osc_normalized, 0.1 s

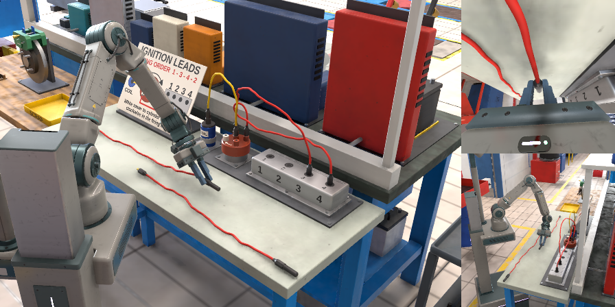R 345 -319 47, -42 -52 -74, 76 -65 3, 17. Base. Camera -1117 -478 983, 87 5 -49, 6 -100 1

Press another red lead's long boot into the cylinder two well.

[-0.014, -0.087, 0.063, 0.065, -0.141, -0.076, 0.99, 0.000, 0.000, 0.000]
